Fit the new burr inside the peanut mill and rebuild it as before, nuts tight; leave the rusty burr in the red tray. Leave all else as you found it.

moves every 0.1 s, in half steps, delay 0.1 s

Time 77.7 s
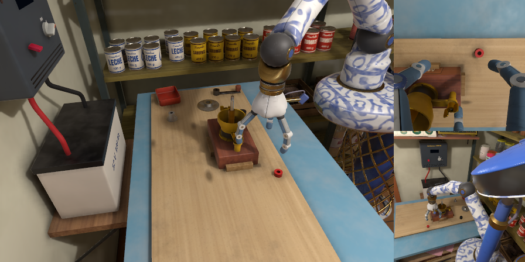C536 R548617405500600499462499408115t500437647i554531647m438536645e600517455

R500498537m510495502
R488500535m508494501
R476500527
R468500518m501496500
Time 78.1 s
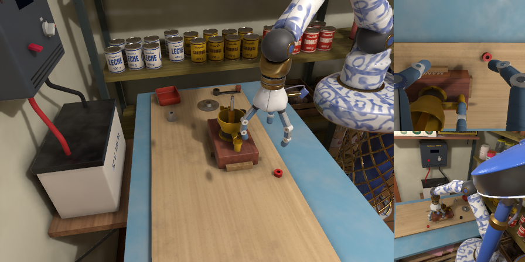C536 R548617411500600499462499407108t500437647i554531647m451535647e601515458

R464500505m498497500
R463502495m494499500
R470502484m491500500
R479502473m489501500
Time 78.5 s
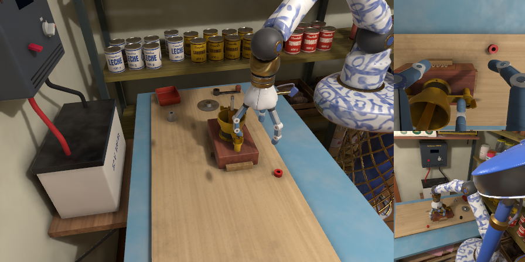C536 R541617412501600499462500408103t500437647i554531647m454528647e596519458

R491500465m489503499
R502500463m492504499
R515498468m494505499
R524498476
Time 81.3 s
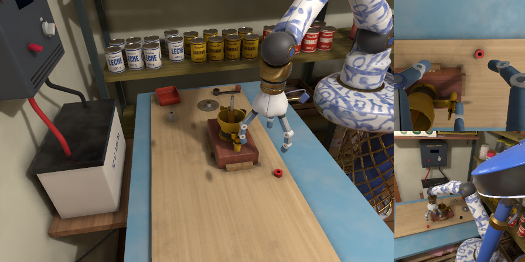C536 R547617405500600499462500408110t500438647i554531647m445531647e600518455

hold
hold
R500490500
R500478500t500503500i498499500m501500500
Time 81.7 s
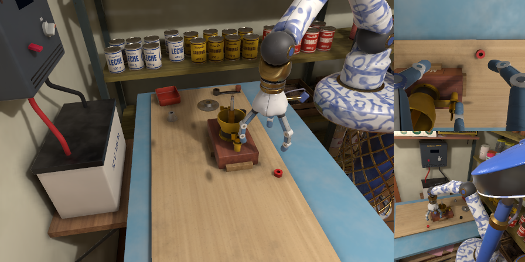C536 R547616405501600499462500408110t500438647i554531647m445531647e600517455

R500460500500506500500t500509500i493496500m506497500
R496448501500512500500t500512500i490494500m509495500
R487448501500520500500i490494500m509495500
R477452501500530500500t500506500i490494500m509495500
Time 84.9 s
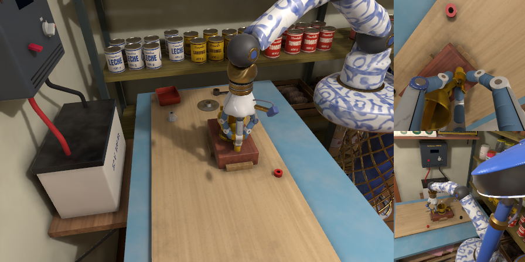C536 R528618406501600499409500459022t500482647i518510647m484509647e591529449

Rt500506500i496498500m505497500
Rt500501500i496497500m505497500
Ri496497500m506497499
Ri500500499m507497499
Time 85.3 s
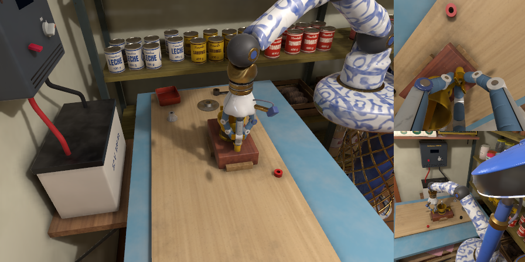C536 R528618406501600499409500459016t500484648i515509647m487507648e591529449

Rt500507497i495497497m507497496
Rt500514494i487493493m514494492
Rt500519491i480489488m520490486
R502498499500498500500t500518491i479488487m521489486
R500496500500486500500
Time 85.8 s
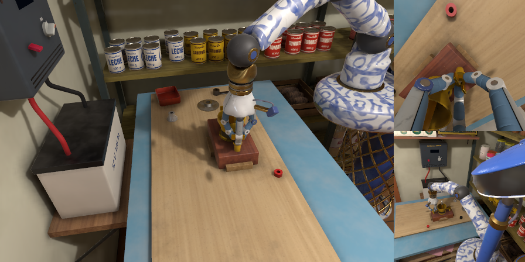C536 R528618406501600499409500459013t500487647i514508646m489506647e591529449

R499494498500474500500
R499494498500468500500t500514493i484489490m518490489
R500494500500470500500t500512494i487491492m515492491
R500492500500480500500t500513493i484490491m516490489
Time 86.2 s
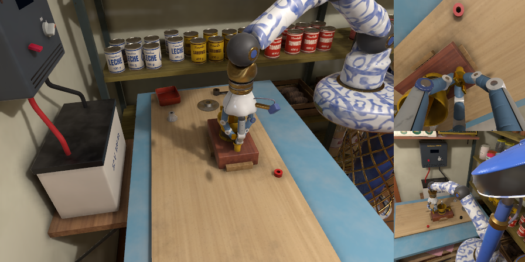C536 R528617406501600500418500443012t500487647i514508646m489506647e591529450

R502488499t500512494i486491492m515492491
R502478496
R505472493
R511478479
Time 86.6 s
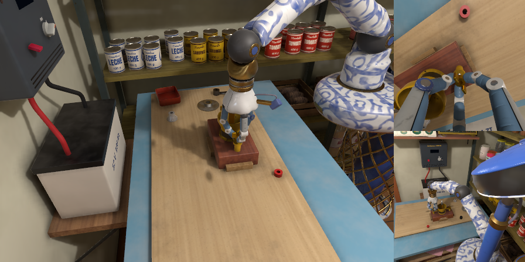C536 R528613405501600500422500438012t500487647i514508646m489506647e592528450

R520490462
R528508447
R531528441
R529548442
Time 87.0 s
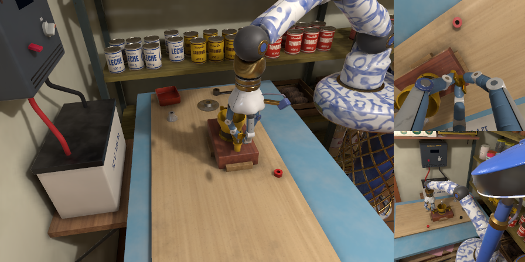C536 R532612398501600500421500438012t500487647i514508646m489506647e593529447

R526562448
R520566462
R513564475i485490491m515491490
R508558485t500514493i483489490m517489489
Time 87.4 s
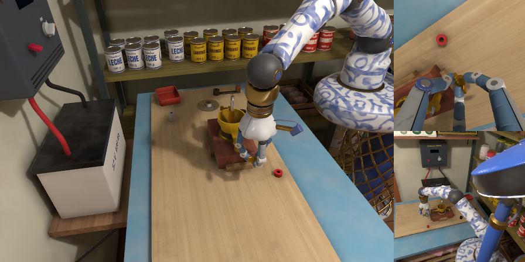C536 R537624388501600500421501438012t500487647i514508646m489506647e593535440

R503550492t500516492i481488488m519488487
R502540499t500512494i486491492m514491491
R501532502
R500520500
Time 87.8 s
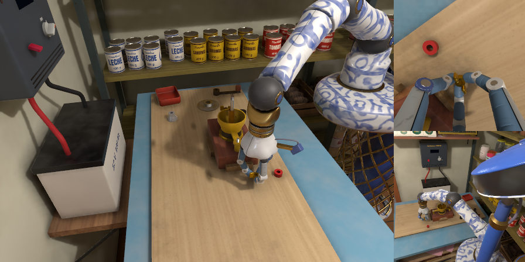C536 R538636385501600500421501438012t500487647i514508646m489506647e591541437

R500512500t500509496i489493494m511494494
Rt500503499i496498498m504498498
R501502502t500499500i501500500m499500500
R500502500t500499500i501500500m499501500
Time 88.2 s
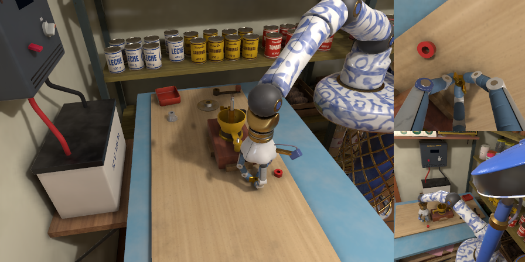C536 R538639385501600500421500438014t500486647i514509646m488506647e591542437

Rt500498500i501500500m498501500
Rt500497500i501501500m498501500
Rt500493500i505503500m493504500
Rt500487500i510506500m488507500
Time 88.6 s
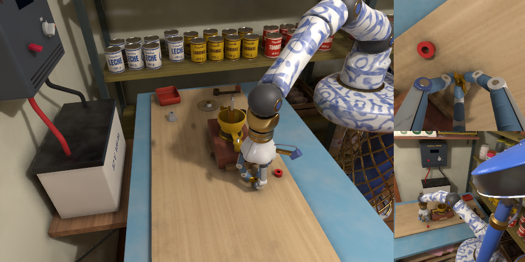C536 R538639385501600500421500438016t500485647i516509647m487507647e591542437

Rt500486500i512507500m487508500
Rt500488500i511506500m489507500
R500498500i508505500m493505500
R500488500t500499500i502501500m498502500
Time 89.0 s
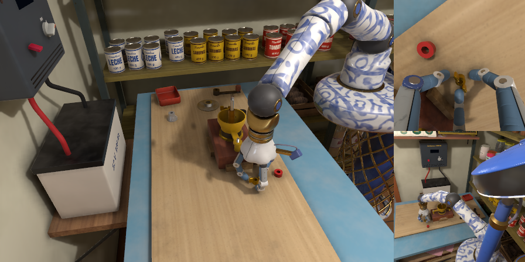C536 R538639385501600500421500438041t500471646i525515646m476513646e591542437

R500472500t500504499i495497499m505497499
R501446502500494500500t500512496i485491495m515492495
R498422504498486501500t500501500i500500501m500500501
R498404513500478500500t500501501i499499501m500500501
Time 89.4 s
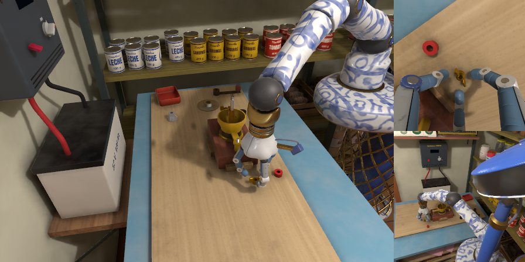C536 R538633385501600500422500437037t500473645i524514645m478513645e592539438

R494392521500472500500t500501500i498499500m502499500
R491390535499468498500t500499501i500500501m499500501
R487396549500468497500t500503499i495497498m505497498
R485408561502470499500t500508498i489494496m511494496
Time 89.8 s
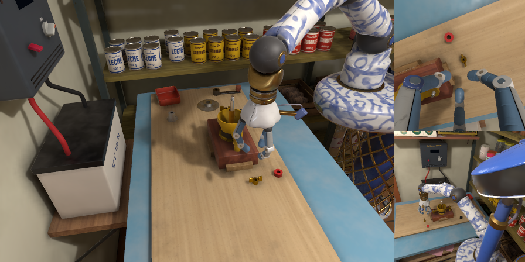C536 R537611390500600499436499423032t500475645i521512645m480512645e595529444

R480416571500470500500t500499501i501501501m498501501
R478428584500468500500
R475440593502468499500
R472456602502468499500
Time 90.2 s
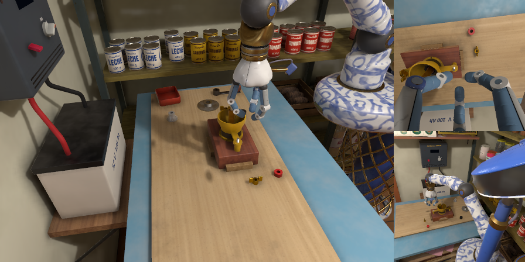C536 R532591407500600498458499409031t500475646i520512646m480511646e597518458

R470474606500470500500
R472496607500470500500
R473518606503468500500
R475546593503468500500
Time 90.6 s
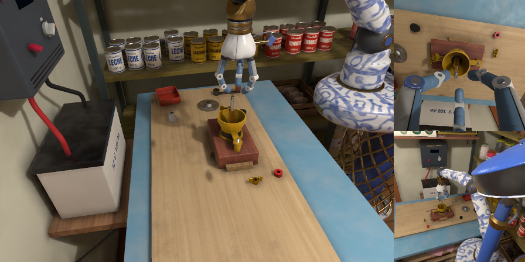C536 R527588430500600498480498402035t500474647i522513646m478513647e597514470

R479568577500470500500
R487574552500474500500
R493566528500480500500
R498550510501486502500
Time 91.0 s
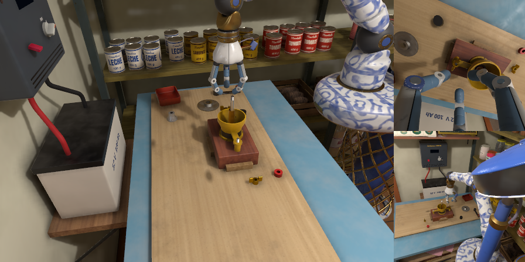C536 R523601444501600498501498400035t500474647i522513646m478513647e593517476

R500534503501492502500
R500514500500496500500
hold
hold
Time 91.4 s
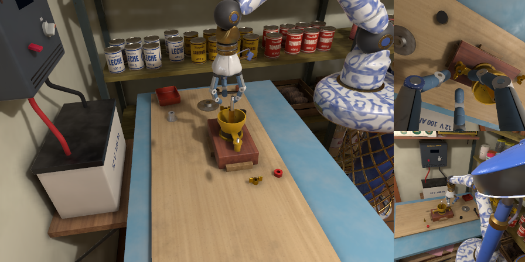C536 R523607445501600499506499400035t500474647i522513646m478513647e592518476

hold
R500508500501508502500
R500516500501518502500
R502524499500524500500
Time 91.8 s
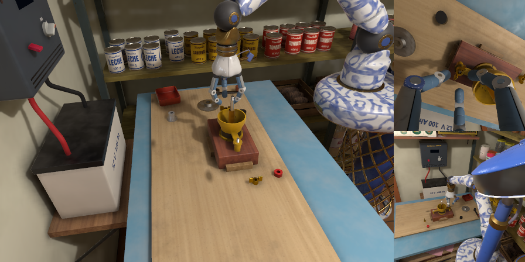C536 R522609445500600499500499400035t500474647i522513646m478513647e592518475

R500530500500526500500
R500532500500518500500
R500530500
R500522500
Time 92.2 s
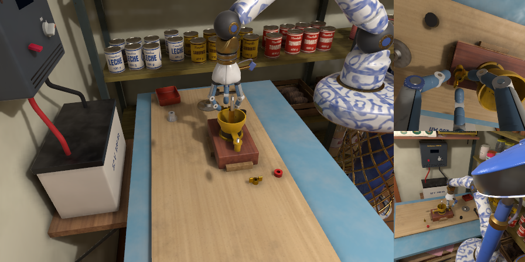C536 R522616444500600499488499401035t500474647i522513646m478513647e590520474

R500514500t500503500i498499500m502499500
R500506500t500505500i496498500m504498500
R500502500t500505500
Rt500505500i496497500m504497500
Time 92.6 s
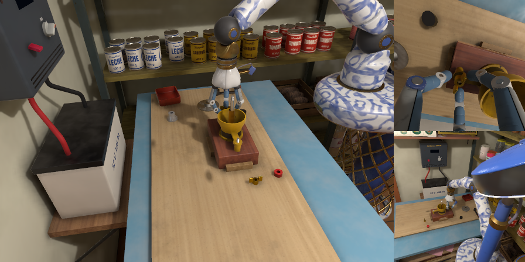C536 R522618444500600499488499401030t500477647i520512647m480512647e590521474

Rt500505500i496497500m504497500
R500500500t500505500i496497500m504497500
Rt500505500i496497500m505498500
Rt500505500i495497500m505497500
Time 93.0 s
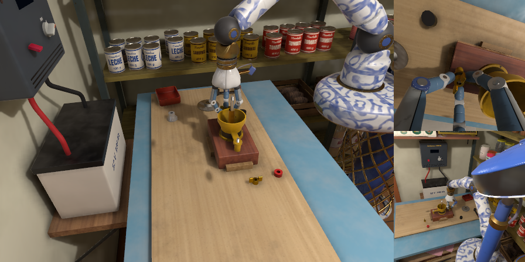C536 R522618444500600499488499401019t500483647i516509647m485509647e590521474

Rt500500499i495497500m500500499
Rt500500499i494497499m499500499
Ri494496499
Rt500504499i495496497m504497498
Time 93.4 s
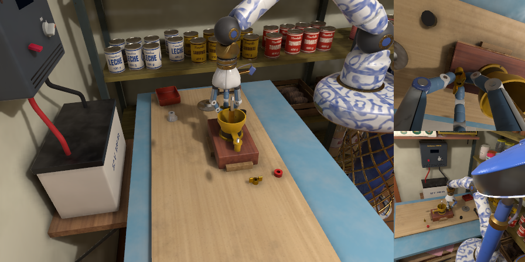C536 R523618444500600499488499401017t500483647i513508648m485509647e590521474

Rt500510496i489492493m512492494
R500498503500498500500t500515493i483489488m518488490
R500496503500486500500t500517491i480487485m519488488
R498494501500474500500i480487486m518488489
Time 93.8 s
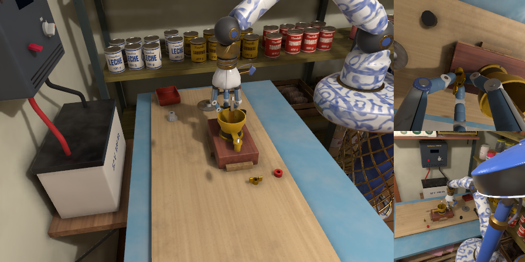C536 R523618444500600499490499401013t500485646i511508647m488508645e590520474

R498494501500468500500
R500494500500468500500i481488487m517488489
R500492500500480500500
R498488501
